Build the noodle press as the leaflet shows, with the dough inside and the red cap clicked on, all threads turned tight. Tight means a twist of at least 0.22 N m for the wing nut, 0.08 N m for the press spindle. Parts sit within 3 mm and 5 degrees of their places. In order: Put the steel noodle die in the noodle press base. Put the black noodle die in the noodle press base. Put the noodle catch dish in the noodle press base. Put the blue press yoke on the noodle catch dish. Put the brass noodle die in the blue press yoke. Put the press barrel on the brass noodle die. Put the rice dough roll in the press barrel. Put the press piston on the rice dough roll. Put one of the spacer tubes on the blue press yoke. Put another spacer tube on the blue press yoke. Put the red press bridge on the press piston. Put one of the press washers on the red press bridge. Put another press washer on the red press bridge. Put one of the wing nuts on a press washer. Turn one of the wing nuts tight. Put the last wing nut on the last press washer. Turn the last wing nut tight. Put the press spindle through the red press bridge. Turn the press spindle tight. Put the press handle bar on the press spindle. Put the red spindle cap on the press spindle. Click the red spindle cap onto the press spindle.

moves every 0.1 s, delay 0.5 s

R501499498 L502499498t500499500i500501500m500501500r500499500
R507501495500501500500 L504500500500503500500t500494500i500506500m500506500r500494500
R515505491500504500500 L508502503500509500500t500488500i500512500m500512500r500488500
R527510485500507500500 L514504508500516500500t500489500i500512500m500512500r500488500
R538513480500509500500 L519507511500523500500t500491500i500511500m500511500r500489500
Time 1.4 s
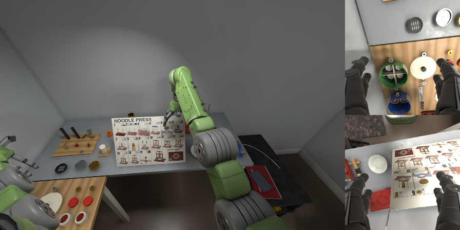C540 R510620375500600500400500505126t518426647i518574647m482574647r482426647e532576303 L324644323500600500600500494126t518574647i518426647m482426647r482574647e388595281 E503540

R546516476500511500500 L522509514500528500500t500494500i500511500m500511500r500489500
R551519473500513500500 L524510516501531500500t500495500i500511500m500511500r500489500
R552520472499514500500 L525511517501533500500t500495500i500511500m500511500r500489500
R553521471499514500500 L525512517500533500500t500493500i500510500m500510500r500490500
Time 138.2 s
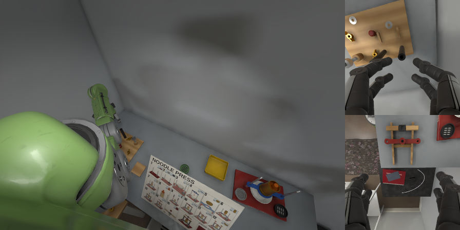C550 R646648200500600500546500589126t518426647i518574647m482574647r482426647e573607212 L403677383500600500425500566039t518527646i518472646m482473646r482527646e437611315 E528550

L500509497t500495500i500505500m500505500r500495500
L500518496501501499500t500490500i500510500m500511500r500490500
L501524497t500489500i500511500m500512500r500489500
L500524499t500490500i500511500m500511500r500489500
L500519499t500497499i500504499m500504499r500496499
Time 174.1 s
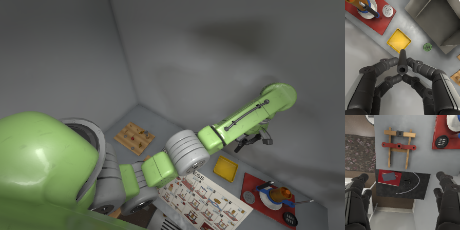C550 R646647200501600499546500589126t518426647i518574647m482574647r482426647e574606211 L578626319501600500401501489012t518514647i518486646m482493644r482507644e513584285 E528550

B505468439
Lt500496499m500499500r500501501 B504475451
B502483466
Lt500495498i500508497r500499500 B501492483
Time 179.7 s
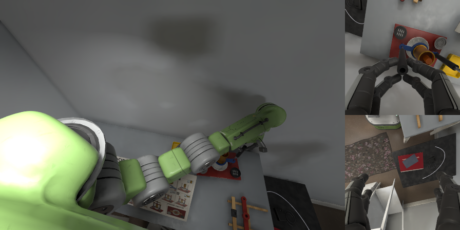C550 R645647200500600500546500589126t518426647i518574647m482574647r482426647e572606212 L591658326500600500400500490013t518514647i518485647m482491645r482509645e521597291 E528550

Lt500495498i500508498m500501500r500499500
Lt500496498i500506498m500499500r500501500
L498500500t500494498i500508497m500501499r500498499
Lt500493498i500510497m500503499r500497499
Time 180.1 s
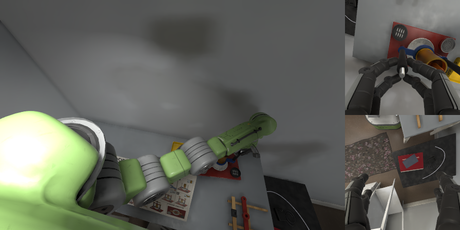C550 R645647201500600500546500589126t518426647i518574647m482574647r482426647e572606212 L590670326500600500400500490012t518513647i518485647m482492645r482508645e521603291 E528550

R499500501500499500500t500503500i500497500m500497500r500503500 Lt500496499i500506498m500501500r500499500
R499503508500495500500t500508500i500492500m500492500r500508500 Lt500499499i500502499m500500501r500501500
R499507517500490500500t500512500i500488500m500488500r500512500 L498499500t500501500i500499500m500499500
R499513528500483500500t500510500i500489500m500489500r500511500 Lt500501500i500499500m500498500r500502500
R499517536500478500500t500508500i500489500m500489500r500511500 Lt500502500i500498500m500497500r500503500
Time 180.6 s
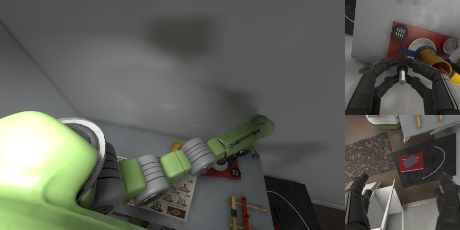C550 R645647201500600500546500589126t518426647i518574647m482574647r482426647e572606212 L591672326500600501400500490012t518514646i518486646m482492644r482507644e521603291 E528550

R498521543500473499500t500506500i500489500m500489500r500511500 Lt500503500i500498500m500496500r500504500
R496523547501470499500t500505500i500489500m500489500r500511500 L499497499t500506500i500494500m500492501r500508501
R494523548501469500500t500506500i500489500m500489500r500511500 L499488499t500506500m500490501r500510502
R492523548501469500500t500507500i500489500m500489500r500511500 L498477499m500491501r500509502
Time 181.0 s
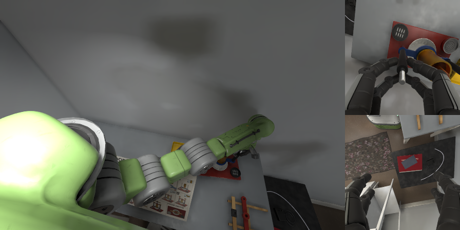C550 R645650205500600500537500593111t518436647i518563647m482563647r482437647e571608214 L591671326500600501400500490015t518515646i518484647m482492645r482508644e521603291 E528550

R491523549501469500500t500508500i500489500m500489500r500511500 L494463500500499500500m500494501r500507501
R490523548501470499500t500508500i500489500m500489500r500511500 L487455503500497501500r500504501
R489521545501472499500t500509500i500488500m500488500r500512500 L470460510500493500500
R489519539501475500500t500509500i500489500m500489500r500511500 L452473516499490500500m500499500
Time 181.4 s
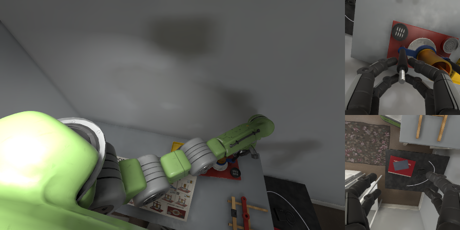C550 R645659224500600500498500600090t518444647i518550647m482550647r482449647e569612217 L590671326500600501400500490023t518519647i518481647m482486645r482513645e521603291 E528550

R490514531501480500500t500509500i500494500m500494500r500506500 L441485518499488501500
R492510522501486499500t500511500i500496500m500496500r500504500 L438491519499487501500e462509499
R495505511501492499500t500502499i500495499m500495499r500505499 L437495518499487501500e462511497
Rt500507499i500487497m500487497r500513497 L438497516499487501500
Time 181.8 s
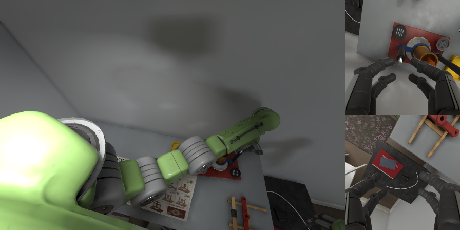C550 R642669244500600499455500589068t518454647i518538647m482538647r482462647e568616222 L587656327500600501401500487029t518522646i518478647m482479646r482521646e516598290 E528550

Ri500500499m500500499r500500499 L437499515500486501500
R499499498500501500500t500506499i500496499m500496499r500504499 L436501514500486501500
R499499499t500502500i500506501m500506501r500494501e501499500 L436502512499487501500e467510491
Re501498501 L437503511499487501500e471513491
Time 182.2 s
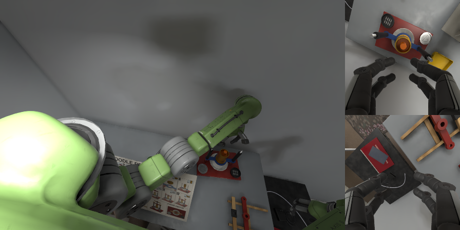C550 R639675256500600500433500574047t518466647i518529647m482529647r482471647e569618223 L564649334501600501404501470029t518522646i518478647m482478646r482522647e500602289 E528550

Rt500500501i500505501m500505501r500495501 L439504510500487501500
L444504509500488501500
L455504507500491501500
L468503504500493501500
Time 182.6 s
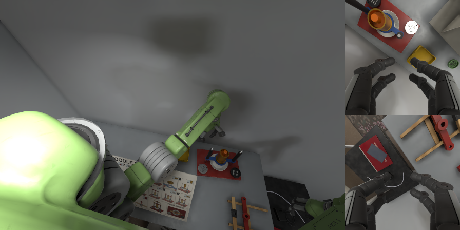C550 R639675256500600500433500574036t518471646i518524645m482524645r482476645e569618224 L539649341501600501412501453029t518522646i518478647m482478646r482522647e485605285 E528550

L483501502
hold
hold
L499500499
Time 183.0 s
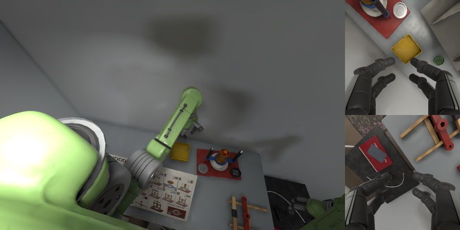C550 R639675256500600500433500574041t518472647i518528646m482528646r482472646e569617224 L515650345501600500421500438029t518522646i518478647m482478646r482522647e475608281 E528550

hold
hold
hold
R498498500
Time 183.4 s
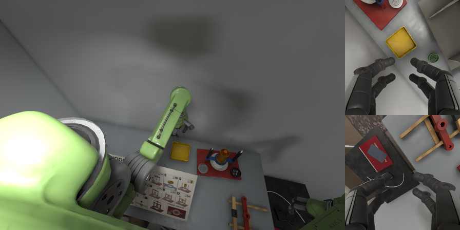C550 R639675256500600500433500574041t518472647i518528646m482528646r482472646e569617224 L509651346500600500424500435029t518522646i518478647m482478646r482522647e474608280 E528550

hold
hold
hold
B497502498
B489509493
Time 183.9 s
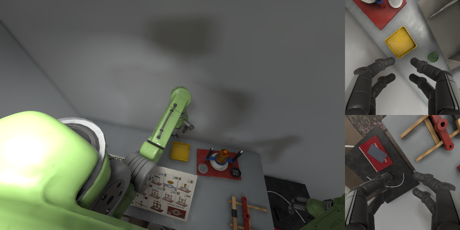C550 R639675256500600500433500574041t518472647i518528646m482528646r482472646e569617224 L509651346500600500424500435029t518522646i518478647m482478646r482522647e474608280 E528550

B477520486
L495498497500500499500 B466529480
B459535476
B455538474
B457537475
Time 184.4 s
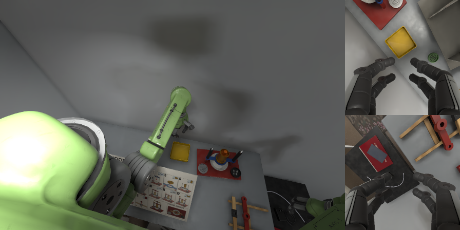C550 R638675256500600500433500574041t518472647i518528646m482528646r482472646e567617222 L509651346499600500424500435029t518522646i518478647m482478646r482522647e472608279 E528550

B463532478
R505503503 B473524483
B484514490
hold
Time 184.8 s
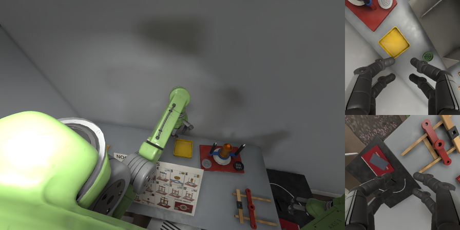C550 R637674256500600500433500574041t518472647i518528646m482528646r482472646e564617221 L508650345500600500424500435029t518522646i518478647m482478646r482522647e469608278 E528550

hold
hold
hold
hold
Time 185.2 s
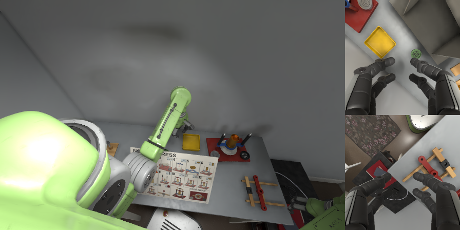C550 R640674257501600500433500574041t518472647i518528646m482528646r482472646e571617225 L511650346501600500424501435029t518522646i518478647m482478646r482522647e476608282 E528550

hold
hold
hold
hold
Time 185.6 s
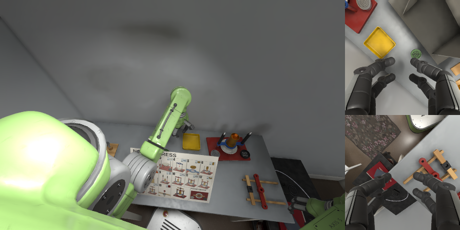C550 R638675256500600500433500574041t518472647i518528646m482528646r482472646e568617223 L509651346500600500424500435029t518522646i518478647m482478646r482522647e472608280 E528550

hold
R496504507500494500500
R491509516500488500500
R484515528500480500500
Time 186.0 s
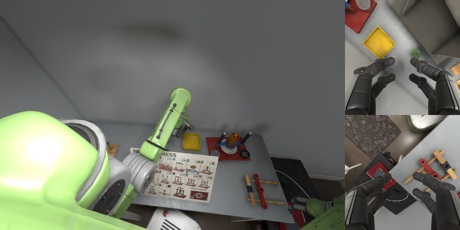C550 R639674256500600500433500574041t518472647i518528646m482528646r482472646e570617224 L510651346500600500424500435029t518522646i518478647m482478646r482522647e474608281 E528550

R480520536500474500500
R476523543501469500500
R474525544501467500500
R477524541501470499500
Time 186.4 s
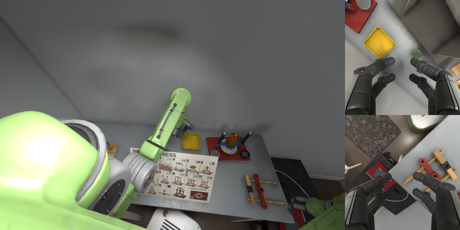C550 R637676258500600500429500570041t518472647i518528646m482528646r482471646e568617224 L509651346500600500424500435029t518522646i518478647m482478646r482522647e473608280 E528550

R481523533501476499500
R488522519501486500500
R495519506
R499512500501499500500
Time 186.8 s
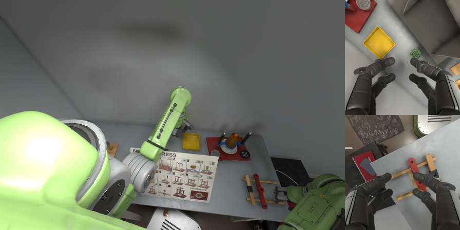C550 R630685274499600499408500538041t518472647i518528646m482529646r482471646e568620229 L509651346500600500424500435029t518522646i518478647m482478646r482522647e474608280 E528550

hold
hold
hold
R500507499t500503500i500497500m500497500r500503500
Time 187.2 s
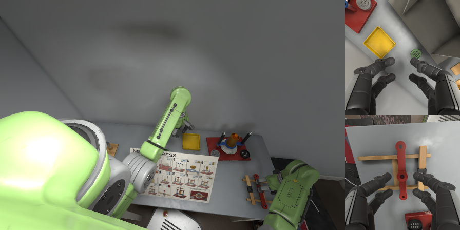C550 R623694286500600499401500510041t518472647i518529646m482529646r482471646e568623232 L509651346500600500424500435029t518522646i518478647m482478646r482522647e474608280 E528550

R501515498t500505500i500495500m500495500r500505500
R501519498t500505500
R500519499t500505500i500495500m500495500r500505500
R500515499t500505500i500495500m500495500r500505500
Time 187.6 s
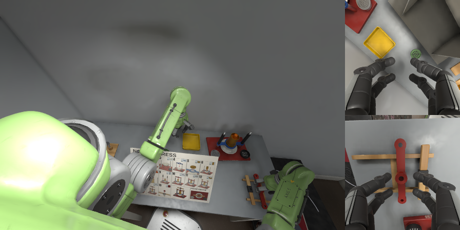C550 R623697286500600500400500510041t518472647i518529646m482529646r482471646e568623232 L509651346500600500424500435029t518522646i518478647m482478646r482522647e474608280 E528550

R499510499t500505500i500495500m500495500r500505500
R499504499t500505500i500495500m500495500r500505500
Rt500505500i500495500m500495500r500505500
Rt500505500i500495500m500495500r500505500
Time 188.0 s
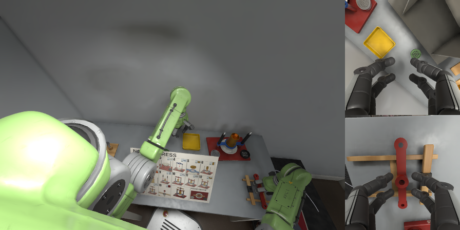C550 R624703285500600500400500510032t518477647i518524646m482524646r482476646e569626233 L509651346500600500424500435029t518522646i518478647m482478646r482522647e474608280 E528550

Rt500500499i500495500m500495500r500505500
Rt500505498i500494498m500494498r500506498
Rt500516493i500479491m500480491r500520491
R500496500t500525488i500468482m500468482r500533482
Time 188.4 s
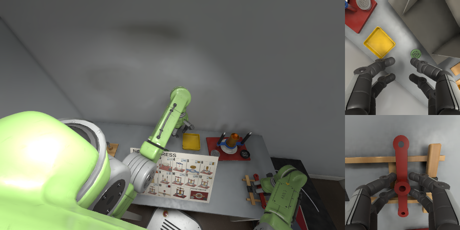C550 R624707285500600500400500510020t518482647i518519646m482519646r482481646e569626233 L509651346500600500424500435029t518522646i518478647m482478646r482522647e474608280 E528550

R500490500t500527485i500464478m500464478r500537478
R499480501501501500500t500526486m500465479r500535479
R497473504500503500500
R492465515500510500500e500487506 Le500501501
R488461527500517500500
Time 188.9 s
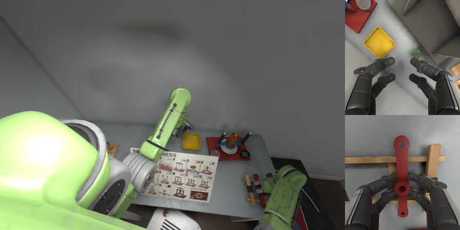C550 R624707285500600500400500510015t518485646i518516646m482515646r482484646e569626233 L509651346500600500424500435029t518522646i518478647m482478646r482522647e474608280 E528550

R484462535500523500500
R482464540500526500500
R480463541500527500500
R480463541500527500500
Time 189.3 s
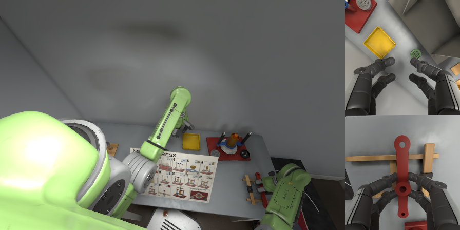C550 R623699287500600500401500513013t518486646i518515646m482515646r482485646e568623233 L509651346500600500424500435029t518522646i518478647m482478646r482522647e473608280 E528550

R480463541500528501500
R481463541500528501500
R481463541500527500500
R480463541501527500500
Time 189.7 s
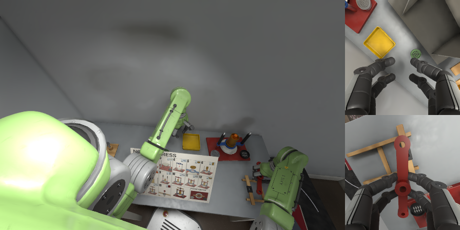C550 R616684302501600500411500545013t518486646i518515646m482515646r482486646e570619241 L509651346500600500424500435029t518522646i518478647m482478646r482522647e474609280 E528550

R480463541501527500500
R480463541501527500500
R481463540501527500500
R482467538501526501500
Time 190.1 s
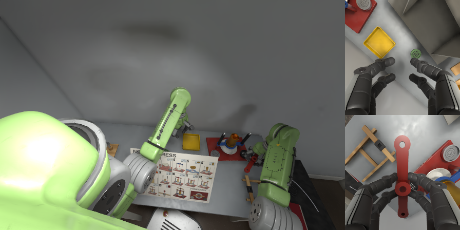C550 R608669319500600499436501577013t518486646i518515646m482515646r482486646e571613254 L509651345500600500424500435029t518522646i518478647m482478646r482522647e474609280 E528550

R485483531500521501500
R489502522500515500500
R494515510501508500500
R499515502
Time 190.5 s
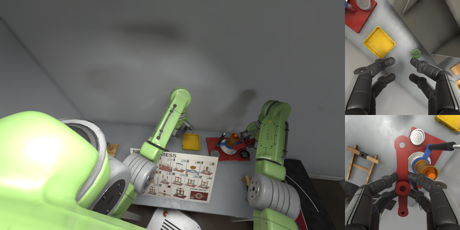C550 R600654337501600500470500595013t518486646i518515646m482515646r482486646e571603268 L509651345500600500424500435029t518522646i518478647m482478646r482522647e473609279 E528550

R500510497
hold
hold
R500499499
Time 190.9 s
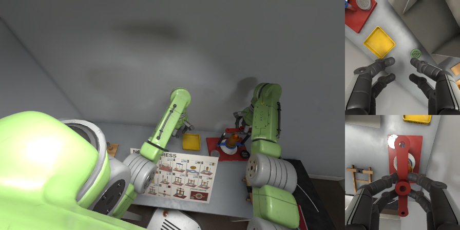C550 R595650349500600499498501600013t518486646i518515646m482515646r482486646e571600277 L509652345500600500424500435029t518522646i518478647m482478646r482522647e474609279 E528550

hold
hold
R500501498
R501503497
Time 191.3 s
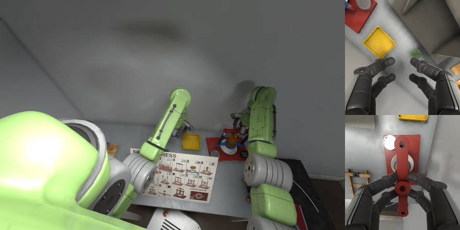C550 R594654349500600500499500600013t518486646i518515646m482515646r482486646e571602276 L509651345500600500424500435029t518522646i518478647m482478646r482522647e473609279 E528550

R501504497
R501504498
R501504499
R500504499
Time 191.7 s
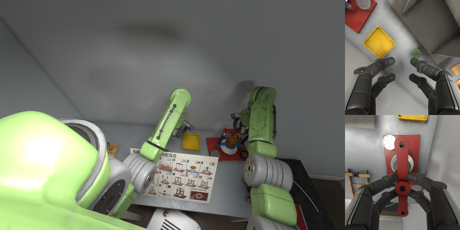C550 R595654349500600500498500600013t518486646i518515646m482515646r482486646e571602276 L509652345500600500424500435029t518522646i518478647m482478646r482522647e474609279 E528550

R500504498
R499505498
R500504499t500525488i500464478m500464479r500534480
R499504499
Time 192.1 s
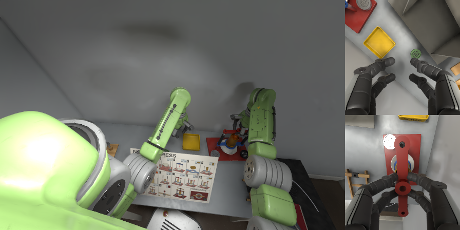C550 R595656349500600500498500600013t518486646i518515646m482515646r482486646e571603276 L509651345500600500424500435029t518522646i518478647m482478646r482522647e473609279 E528550

R500504499
R500505498
R500504498
R499504498
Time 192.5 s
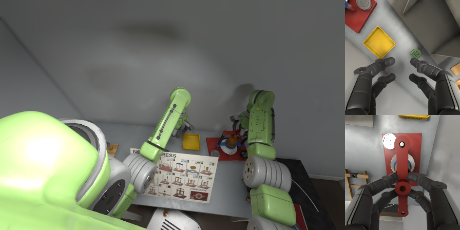C550 R595659349500600500498500600013t518486646i518515646m482515646r482486646e571604276 L509651345500600500424500435029t518522646i518478647m482478646r482522647e473609279 E528550

R499506498
R500498499
R500493500
R500494499
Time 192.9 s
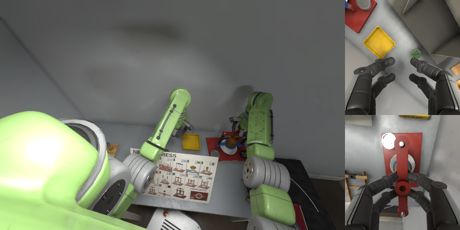C550 R595661349500600500498500600013t518486646i518515646m482515646r482486646e571605276 L509651345500600500424500435029t518522646i518478647m482478646r482522647e473609279 E528550

hold
hold
hold
hold
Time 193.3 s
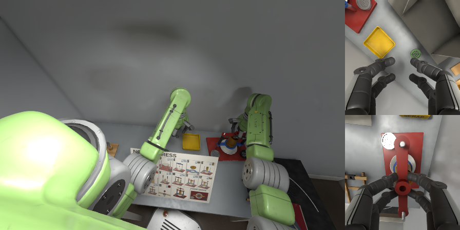C550 R595661349500600500498500600013t518486646i518515646m482515646r482485646e571605276 L509652345500600500424500435029t518522646i518478647m482478646r482522647e474609279 E528550

R499499498
hold
R499501498
R500503499
R500505499
R500503499
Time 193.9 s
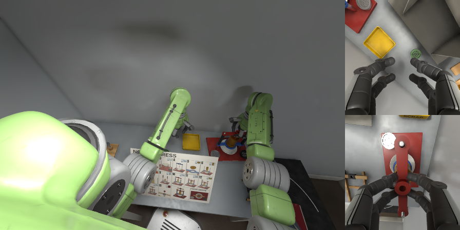C550 R595661349500600500498500600013t518486646i518515646m482515646r482485646e571605276 L509651345500600500424500435029t518522646i518478647m482478646r482522647e473609279 E528550

hold
hold
Rt500518492i500473487m500474487r500525488 L490502502500498500500t500497500i500504500m500503500r500497500
Rt500505498i500492497m500492497r500508497e501498501 L479504505500496500500t500498499i500504499r500497499e495509501
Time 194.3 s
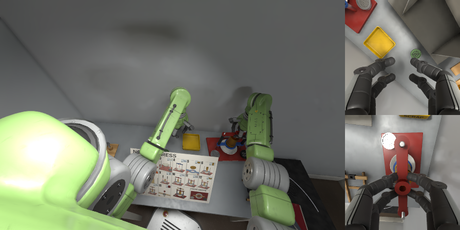C550 R595663349500600500498500600013t518486646i518515646m482515646r482485646e571606276 L509651345500600500424500435029t518522646i518478647m482478646r482522647e474609279 E528550

Rt500499500i500501500m500501500r500499500e501497501 L466507508500493500500t500494498i500510497m500509497r500490497e492513500
R499500498t500499500i500501500m500501500r500499500 L455510511501491500500t500497500i500502500m500503500r500497500
Rt500498500i500501500m500501500r500499500 L447511512501489501500t500497500i500506499m500505499r500495499
R499498499t500498500i500501500m500501500r500498500 L443512512500488501500t500501502i500498502m500498502r500502502
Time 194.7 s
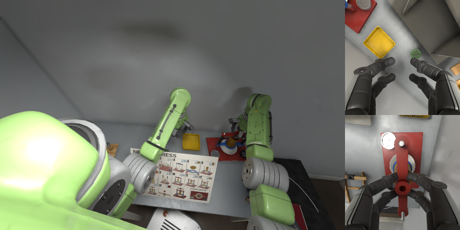C550 R595663349500600500498500600013t518486646i518515646m482515646r482485646e571606276 L509652345500600500424500435029t518522646i518478647m482478646r482522647e473609279 E528550

R500489499t500493500i500506500m500506500r500494500 L441512511500488501500t500499500i500503500m500502500r500498500
R501479497i500506500m500506500r500493500 L441511509501487501500t500500501i500497501m500498501r500502501
R507472489500502500500i500504500r500496500 L441510506501487502500
R514473478500505500500m500502500r500498500 L440510504501488502500
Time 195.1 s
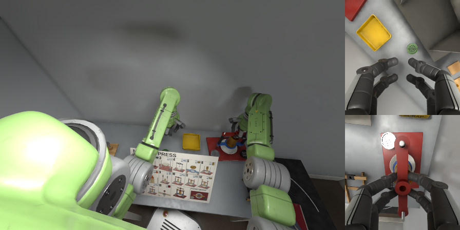C550 R595663349500600500498500600018t518484647i518518647m482517646r482483646e571605276 L493654350500600501432501427017t518517646i518484646m482484645r482516645e469613279 E528550

R524487465500508500500 L439508501501488501500
R532503455499511500500 L439507498501487501500
R535512450499513500500 L440506493500487502500r500501500
R535513450499513500500 L441506490500488502500
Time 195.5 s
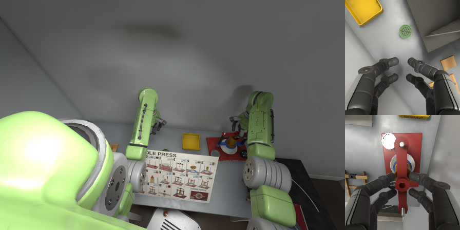C550 R596657348500600500499500600030t518477647i518523647m482522646r482478646e571603274 L469660354500600500446500416017t518517647i518484646m482484646r482516646e464616279 E528550

R536514450499513500500 L441507487501488502500
R535514450499513500500 L440508486501488502500
R535514450499512500500 L441510485500488502500
R534513451500512500500 L442513484500488501500
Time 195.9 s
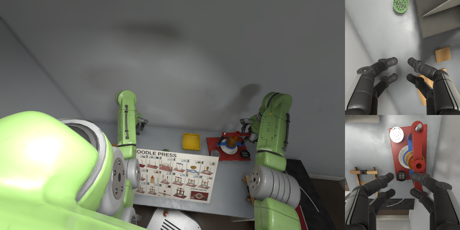C550 R606653334500600501512499599031t518476647i518523647m482523647r482477646e575608263 L444663355499600501462500407019t518517647i518483647m482483646r482517646e459617281 E528550

R533512454500512500500 L443515484500487501500
R529512458499511500500 L443517483500487502500
R523509467499508500500 L444519483500488502500
R516506476499506499500 L444520483501488502500
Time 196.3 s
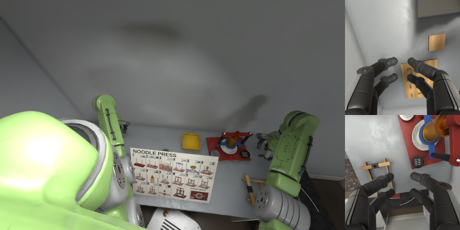C550 R621659314500600500530500595031t518476647i518523647m482523647r482477646e578614251 L419667350498600500479500402019t518517647i518483647m482483646r482518646e452619282 E528550

R509503487 L445521483501488502500
L445522483500488502500
R500499499500500500500 L445523483500488502500
L447522484500488502500
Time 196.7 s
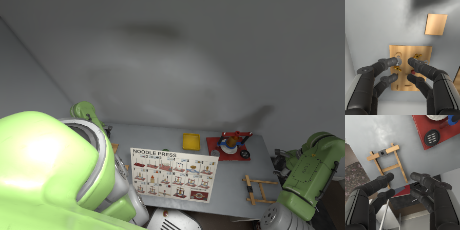C550 R634664296499600500545500589031t518476647i518523647m482523647r482477646e580618242 L395674343497600500497500400019t518517647i518483647m482483646r482518646e443621285 E528550

L454522485500490502500
L464522488500492502500
L479521493500495501500
L493518498
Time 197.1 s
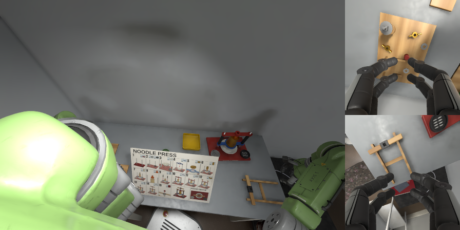C550 R637666291500600500548500588031t518476647i518523647m482523647r482477646e581619241 L372683336497600499514500401019t518517647i518483647m482483646r482518646e431621288 E528550

L500511500
hold
L501499500
hold
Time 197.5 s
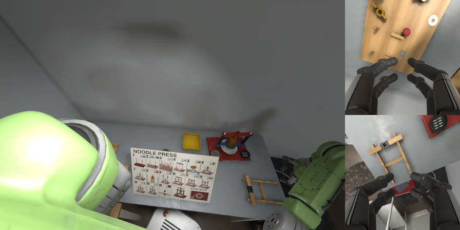C550 R637665291500600500548500588031t518476647i518523647m482523647r482477646e581619241 L355693331496600498528499404019t518517647i518483647m482483646r482518646e420618290 E528550

hold
hold
R501500499 L501499499
L502499499
